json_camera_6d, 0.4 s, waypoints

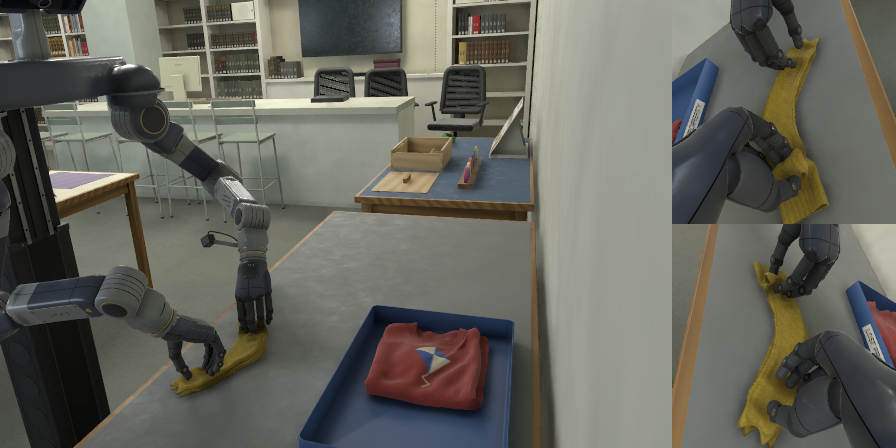R -267 277 1000, 4 95 31, 73 -24 64, 24, tips 15 31 124, 21 71 125, 4 68 125, -12 65 121, -28 67 109. L -191 220 1165, 4 94 33, -5 -33 94, 20, tips 15 -32 124, 21 -65 126, 4 -68 125, -13 -61 122, -28 -63 109. Base. Camera 599, -5 -94 -32
{"right": {"position": [-0.267, 0.277, 1.000], "rotation": [-0.684, -0.206, 0.700, 0.728, -0.241, 0.642], "gripper": 0.024, "thumb": [0.015, 0.031, 0.124], "index": [0.021, 0.071, 0.125], "middle": [0.004, 0.068, 0.125], "ring": [-0.012, 0.065, 0.121], "little": [-0.028, 0.067, 0.109]}, "left": {"position": [-0.191, 0.220, 1.165], "rotation": [-0.998, 0.060, -0.037, -0.055, -0.329, 0.943], "gripper": 0.020, "thumb": [0.015, -0.032, 0.124], "index": [0.021, -0.065, 0.126], "middle": [0.004, -0.068, 0.125], "ring": [-0.013, -0.061, 0.122], "little": [-0.028, -0.063, 0.109]}, "base": [0.000, 0.000, 0.000]}

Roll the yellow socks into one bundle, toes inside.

{"right": {"position": [-0.290, 0.260, 0.973], "rotation": [-0.684, -0.205, 0.700, 0.728, -0.241, 0.642], "gripper": 0.036, "thumb": [0.015, 0.022, 0.124], "index": [0.021, 0.072, 0.125], "middle": [0.004, 0.073, 0.125], "ring": [-0.012, 0.073, 0.121], "little": [-0.028, 0.075, 0.109]}, "left": {"position": [-0.195, 0.182, 1.175], "rotation": [-0.998, 0.060, -0.037, -0.054, -0.329, 0.943], "gripper": 0.036, "thumb": [0.015, -0.022, 0.124], "index": [0.021, -0.072, 0.126], "middle": [0.004, -0.072, 0.126], "ring": [-0.013, -0.072, 0.122], "little": [-0.028, -0.075, 0.109]}, "base": [0.000, 0.000, 0.000]}
